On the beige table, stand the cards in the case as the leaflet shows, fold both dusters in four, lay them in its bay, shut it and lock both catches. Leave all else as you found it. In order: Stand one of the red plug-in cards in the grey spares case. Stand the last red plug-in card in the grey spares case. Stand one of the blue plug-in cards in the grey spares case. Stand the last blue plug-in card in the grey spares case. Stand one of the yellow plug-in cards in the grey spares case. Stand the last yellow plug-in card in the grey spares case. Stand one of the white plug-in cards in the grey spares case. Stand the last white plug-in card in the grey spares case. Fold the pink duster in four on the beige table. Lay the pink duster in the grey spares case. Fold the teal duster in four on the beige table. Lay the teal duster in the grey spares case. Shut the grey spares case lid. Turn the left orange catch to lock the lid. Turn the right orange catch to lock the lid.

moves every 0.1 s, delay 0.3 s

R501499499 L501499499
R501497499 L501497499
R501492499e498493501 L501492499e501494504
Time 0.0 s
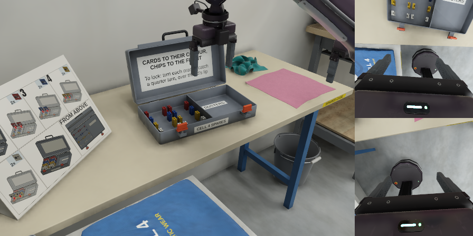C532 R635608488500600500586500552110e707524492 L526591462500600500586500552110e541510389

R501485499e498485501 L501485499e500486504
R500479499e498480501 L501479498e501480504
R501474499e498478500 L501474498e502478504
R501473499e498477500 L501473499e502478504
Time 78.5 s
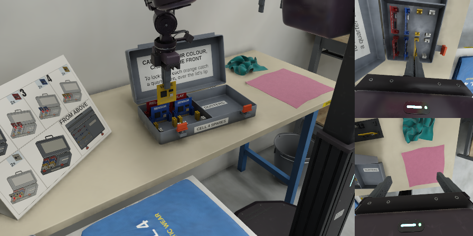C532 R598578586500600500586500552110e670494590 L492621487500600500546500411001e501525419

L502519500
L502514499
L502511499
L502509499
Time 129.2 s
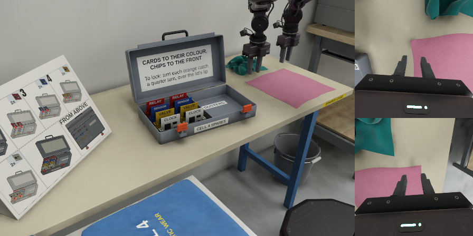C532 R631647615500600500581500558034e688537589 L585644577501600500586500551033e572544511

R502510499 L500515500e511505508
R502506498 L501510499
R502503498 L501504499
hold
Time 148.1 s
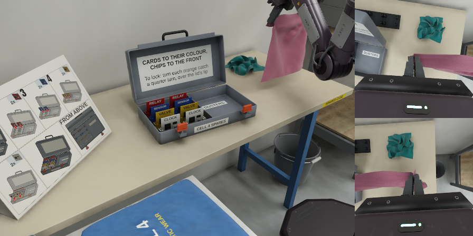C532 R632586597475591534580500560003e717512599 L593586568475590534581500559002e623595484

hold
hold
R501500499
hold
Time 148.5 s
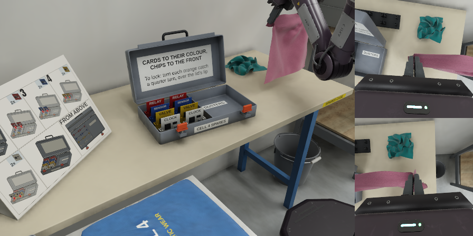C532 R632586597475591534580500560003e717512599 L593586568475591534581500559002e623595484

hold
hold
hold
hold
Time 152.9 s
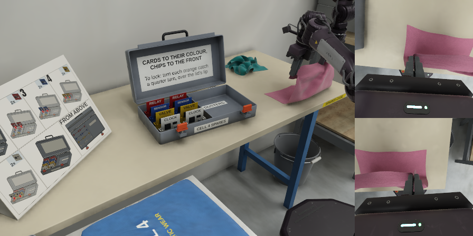C532 R654629567490599513581500559003e715533598 L615629539490599514581500559002e630594444

R502511497498500498500 L501512497498500498500
R501511499498500498500 L499512501498501499500
R498510503498500498500 L496511505498501499500
R496510506498500498500 L494510508497501499500
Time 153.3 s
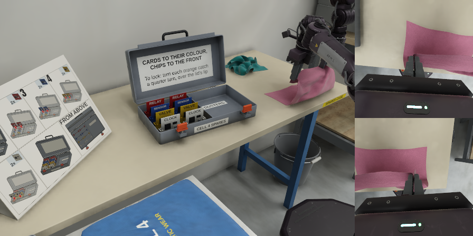C532 R655634566492599511581499559003e714536598 L616634537493599512581499559002e632593443

R495511507498500498500 L493510509497501499500
R495511507498500498500 L493511509497501499500
R495510507498500498500 L494511508498501499500
R495510507498500499500 L494510508498501499500
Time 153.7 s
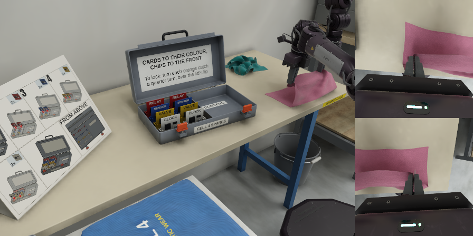C532 R653639568495600508581499559003e713538597 L613639541495600508581499558002e633595449

R495509506497500499500 L494509507497501499500
R495509506497500498500 L494509507497502498500
R495509506498500498500 L494509507498502498500
R496509505498501498500 L494509507497501499500
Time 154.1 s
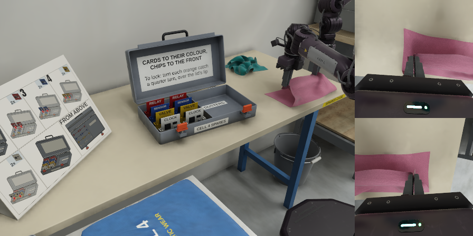C532 R650644571497600504581500559003e711540596 L610644545498600504582500557002e633596456

R496509505497501498500 L494508507497501499500
R495509506497500499500 L494508507498502499500
R495509505497500499500 L495509506498502499500
R496508504498500498500 L495508506497501499500
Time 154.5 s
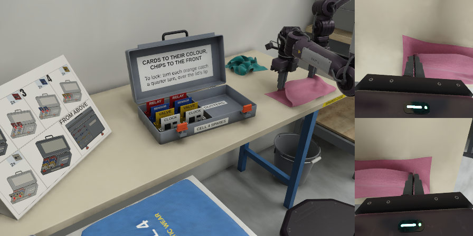C532 R648648574501600499581500558003e709542595 L608648549500600499583500555002e632597463

R497508504499500498500 L495507506498501499500
R497507503 L496507505
R497506503 L497506504500501500500
R498505503500500500500 L497505503500501500500
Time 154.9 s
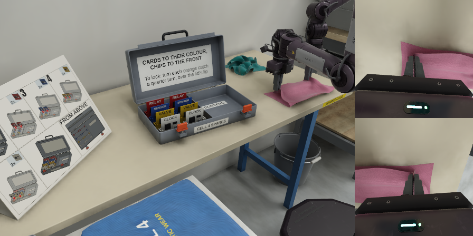C532 R646652577503600496581500558003e705545594 L605652552502600496585500553002e631597468

R499504502e497499499 L498504502
R500503500e496499499 L499503501500501500500
R500501500
R500500500
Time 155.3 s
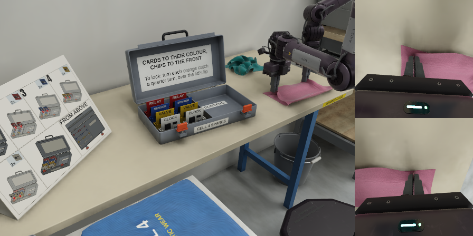C532 R645655578503600495581500558003e704545593 L604655554503600495585500552002e629597470

hold
hold
hold
hold
L500500500
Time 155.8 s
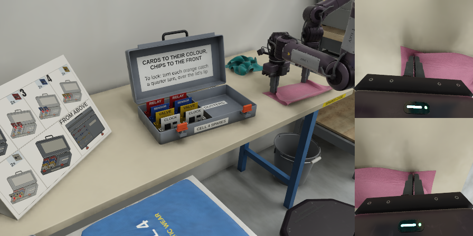C532 R644655578503600496581500558003e703545593 L604655554503600495586500552002e629597471

R500500499
L500500499
L500500499
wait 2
R500500500501501501500 L499502500503500502500
R500502500502502502500 L499505501505500503512
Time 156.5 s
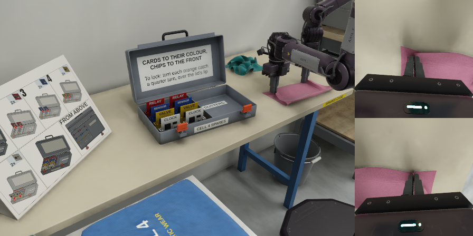C532 R644655578503600496581500558003e703546593 L603656554503600495586500552002e629597471

R501503499503503502500
R501503499503502501511 L500504499501500500516
R500502500502501501500 L499503499
R500500499501501501518 L498499498500500500503
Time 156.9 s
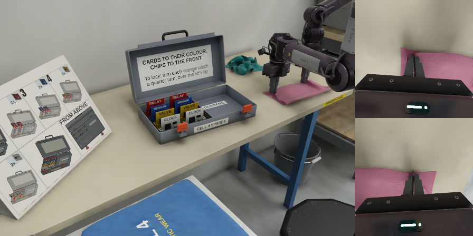C532 R644656578501600498583500556003e704546593 L603656555500600500586500552006e627597468

R503499500500500500500 L498500497
R504500501500500500506 L497500497500500501504
R505500502 L497500497
R505500501500500500507 L497500498501500500504
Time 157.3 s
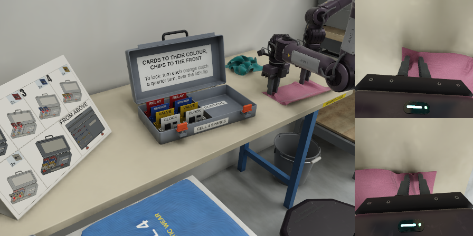C532 R644657579500600500584500555021e705547593 L602657554501600500586500552021e628597468

R505500502 L497500498
R505500502500500500506 L498500497500500500503
R505500502 L498500497
R505500502500500500506 L497500497500500500504
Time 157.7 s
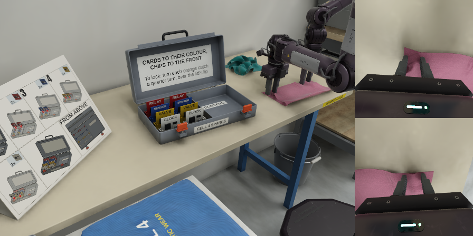C532 R646657580500600500584500555033e707546594 L601657553500600500586500552029e627597467

R506500502 L497500497
R505500502500500499507 L498500498
R505500502
R504499501 L500499499
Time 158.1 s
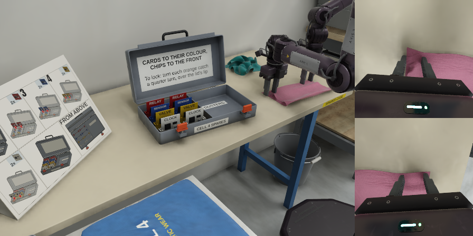C532 R648657581500600500584501555045e709546594 L600657552500600500586500552036e628597467

L500494499
R501499500 L500489499
R501494499 L500484499
R501489499 L501480499
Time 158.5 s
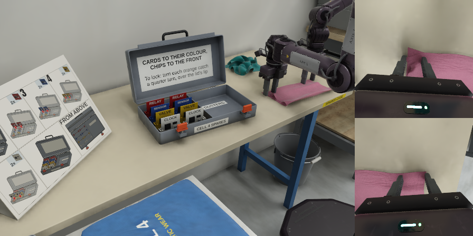C532 R650657582500600500584500555052e710546594 L599656552500600500586500552036e628597467

R500484499e501490503 L501476499
R500480499e502487504 L500474499
R500476499e503488504 L500476499
R500474500e504487504 L500482500
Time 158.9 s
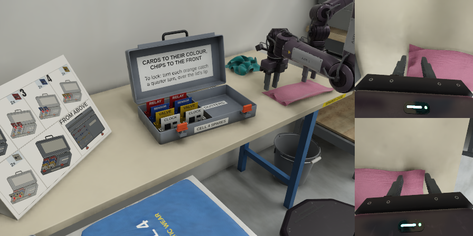C532 R650653582500600500584500555052e711543595 L599648552500600500586500552036e631597468

R500476500 L501490500
R500482499
R500490498
hold
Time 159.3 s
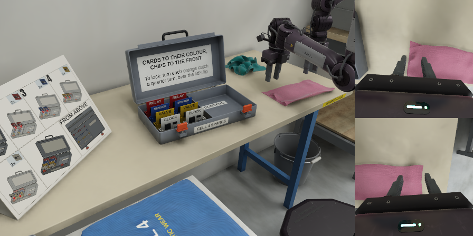C532 R650642582500600500584500555052e713538597 L599640552500600500586500552036e633597470

hold
R501500499
hold
hold
R501499499500500500518 L496497504
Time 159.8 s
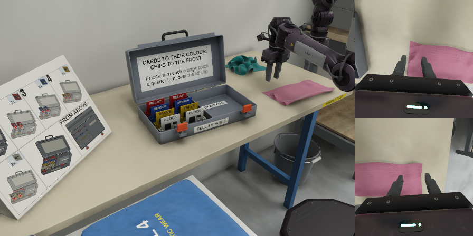C532 R650640582500600500584500555052e713536597 L599640552500600500586500552036e633597470

L491494510501500501504
L487491516503500502500
R499500499501500501497 L483488520503500502506
R496501494 L481487522503500502500
R493502487500501500489 L482487522504500502500
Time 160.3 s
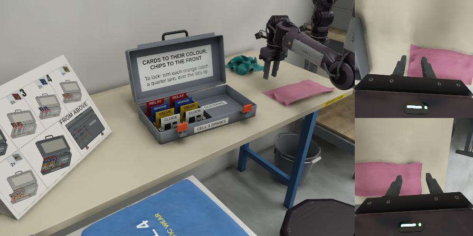C532 R650640582500600500584500555070e713536598 L596638557499600502586500552038e630597473

R488503480500502500500 L482488522504500502500
R485504475500503500507 L481488522503500502505
R483504473500503500500e475508492 L481487522503500502500
R483504473500503500505e475508491 L482487522504500502500
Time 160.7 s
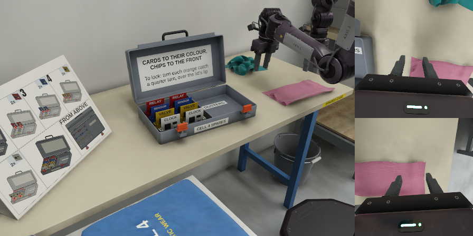C532 R647641577500600500585500553054e710538596 L587633567496600507586500552042e625595482

R484505475500503500500e479509491 L482487522504500502500
R486507477500502500500e480509490 L483488521503500502503
R487511480e481510489 L486490517503500502500
R488515483500501500500e483511489 L491492512
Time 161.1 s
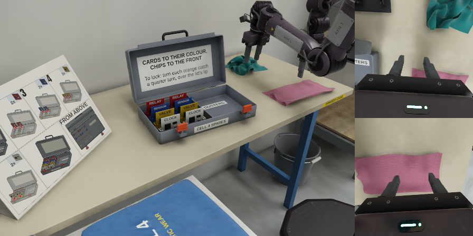C532 R639643566500600500587500549070e700542593 L579627577493599512586500552047e619592491

R491517488e488512490 L496495506501500501500
R495517493e495516491
R499517497e501518492
R501515499e502514494
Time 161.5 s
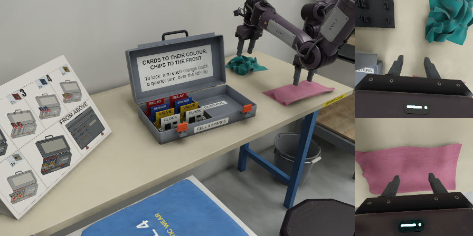C532 R633650558501600500588500548070e692547588 L574624583491599514586500552050e615590495

R501510499e502510496
R501506499e502508497
R500503500e503507498
R500502500e503507498
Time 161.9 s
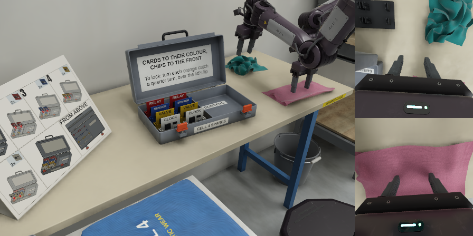C532 R633656558500600500588500548070e693554585 L574624583491599514586500552050e615590495

hold
hold
hold
R502501499500500500496
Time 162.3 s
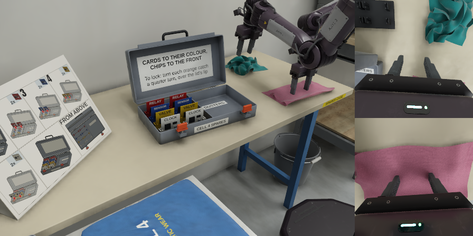C532 R633657558500600500588500548070e694556584 L574624583491599514586500552050e615590495

hold
hold
hold
hold
hold
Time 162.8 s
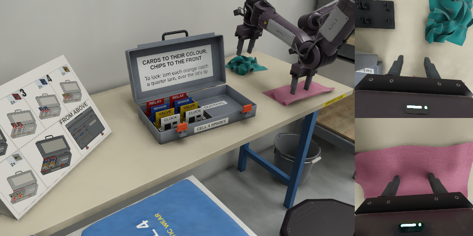C532 R633657558500600500588500548070e694556585 L574624583491599514586500552050e615590495

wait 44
R501501500500500500495
hold
hold
hold
hold
hold
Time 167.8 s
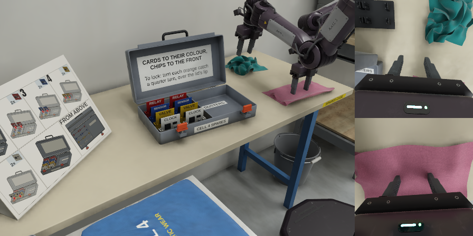C532 R633657558500600500588500548061e694556585 L574624583491599514586500552050e615590495

R501501499500500500496
hold
hold
hold
R502501500500500500496
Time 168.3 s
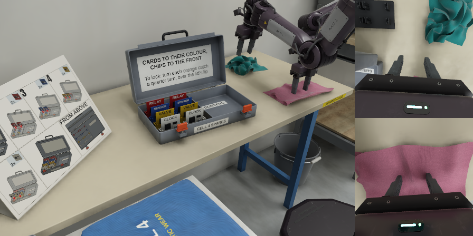C532 R633657558500600500588500548058e694556584 L574624583491599514586500552050e615590495

hold
R501501500500500500497
hold
R501501500501500500497
hold
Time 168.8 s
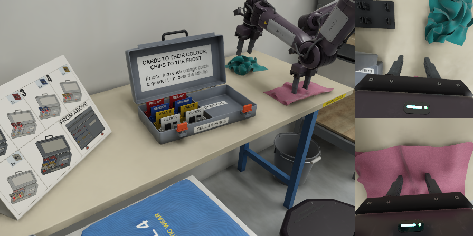C532 R633657558500600500588500548051e694556585 L574624583491599514586500552050e615590495

R502501499500500500500
hold
R501501500500500500497
R501501500500500500497
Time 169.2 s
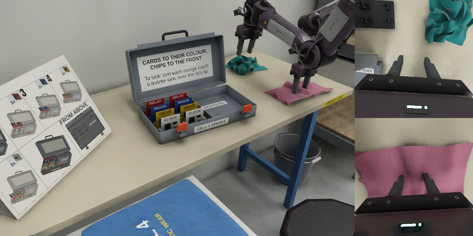C532 R633657558500600500588500548048e694556585 L574624583491599514586500552050e615590495

R502501500500500500497
hold
R501501500500500500497
hold
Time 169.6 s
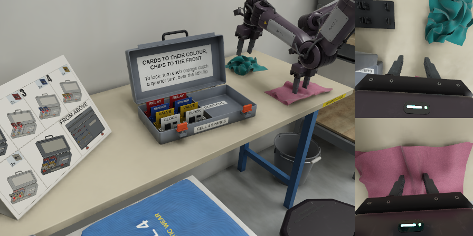C532 R633657558500600500588500548043e694556585 L574624583491599515586500552050e615590495

hold
hold
R501501499500500500497
hold
R502501500500500500497
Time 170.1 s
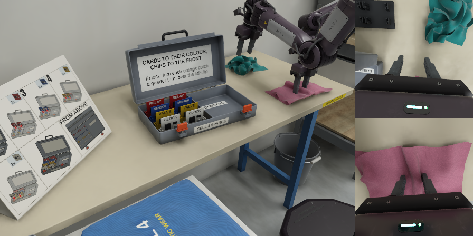C532 R633657558500600500588500548040e694556585 L574624583491599514586500552050e615590495

hold
R501501500500500500497
hold
hold
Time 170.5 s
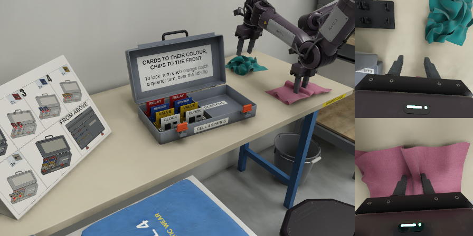C532 R633657558500600500588500548034e694556585 L574624583491599514586500552050e615590495

hold
R501501499501500500497
hold
R502501500500500500497
R502501500500500500490
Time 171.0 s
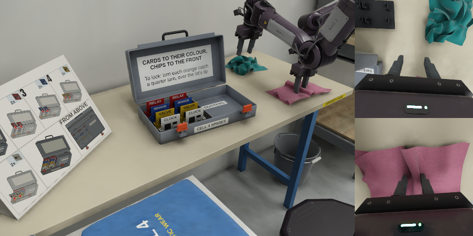C532 R633657558500600500588500548029e694556584 L574624583491599514586500552050e615590495

R502501500500500500497
R501501499500500500505
hold
hold
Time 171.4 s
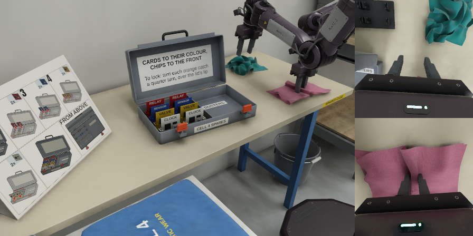C532 R633657558500600500588500548019e694556585 L574624583491599514586500552050e615590495

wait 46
R501501499500500500495
hold
hold
hold
hold
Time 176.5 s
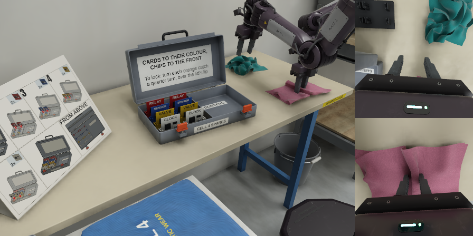C532 R633657558500600500588500548024e694556584 L574624583491599514586500552050e615590495

hold
R501501500500500500496
hold
hold
hold
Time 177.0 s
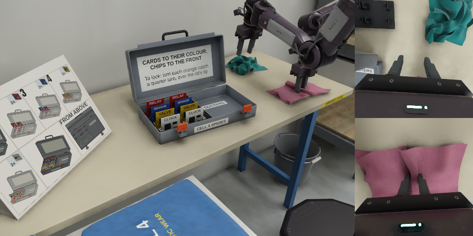C532 R633657558500600500587500548016e694556584 L574624583491599514586500552050e615590495

R501501499500500500492
R501501499500500500492
R501501499500500500493
R501501499500500500493
R501501499500500500493
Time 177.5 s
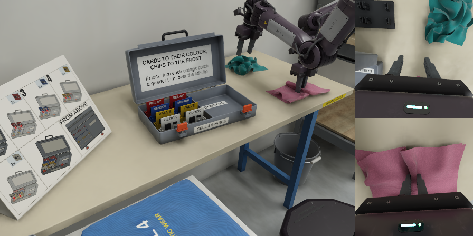C532 R633657558500600500587500548013e694556584 L574624583491599514586500552050e615590495

hold
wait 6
R501497499
R501493499
R501489500
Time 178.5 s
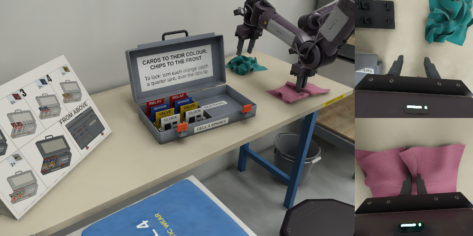C532 R633657558500600500587500548011e694556584 L574624583491599514586500552050e615590495

R501485500500500500495
R501483500500501500495
R501483499500500500495
R500483499
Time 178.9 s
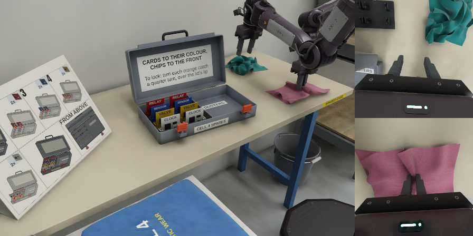C532 R633653558500600500588500548009e695555586 L574624583491599514586500552050e615590495

R501484500
R500483500
R500482501500500501500e501489505
R499481503499500502500
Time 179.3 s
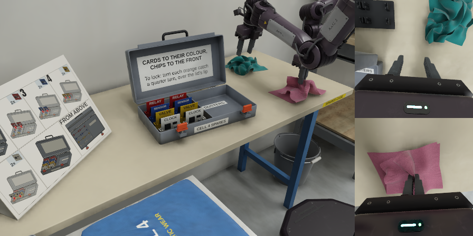C532 R633645558500600500587500548003e695552587 L574624583491599514586500552050e615590495

R499481504498500502490
R498480504498500502500
R498480504499500503500
R498480504499500503500
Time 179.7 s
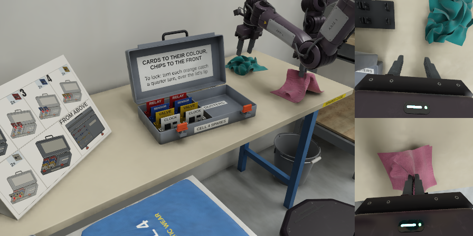C532 R632637559498600498587503548003e697548590 L574624583491599514586500552050e615590495

R498481504499500502500e503485506
R498485503499500502500e501482506
R499489502e501487504
R500494500e501494502
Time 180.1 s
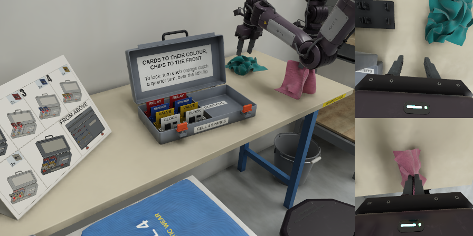C532 R631629561494600497587507548003e700543593 L574624583491599514586500552050e615590495

hold
hold
hold
hold
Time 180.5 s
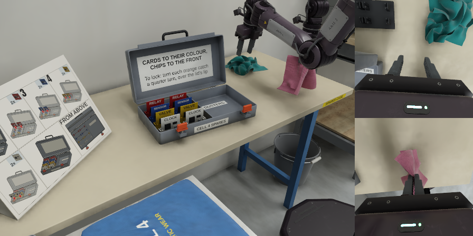C532 R630626562493600496587508548003e700539594 L574624583491599514586500552050e615590495

hold
hold
hold
hold
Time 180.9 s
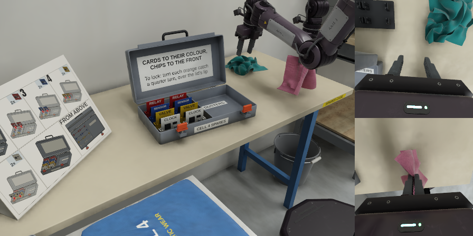C532 R630626562493600496587508548003e700539594 L574624583491599514586500552050e615590495

hold
hold
hold
Le499498506
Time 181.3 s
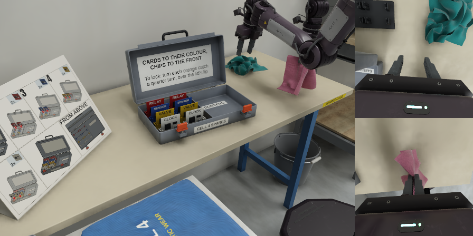C532 R630626562493600496587508548003e700539594 L574624583491599514586500552050e615590495

hold
Le498495509
Le497493511
Le496494511
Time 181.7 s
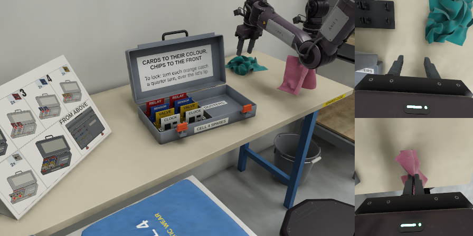C532 R630626562493600496587508548003e700539594 L574624583491599514586500552050e615590496

Le495494511
Le494493512
R501499500 Le493492512
Le493492512
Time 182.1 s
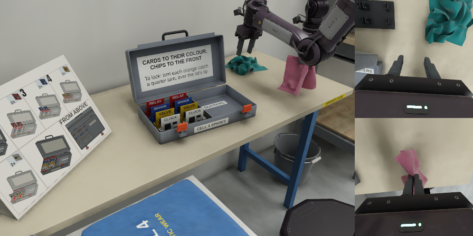C532 R630626562493600496587508548003e700539594 L574624583491599515585500552050e615588500

Le492491512
Le491491511
hold
hold
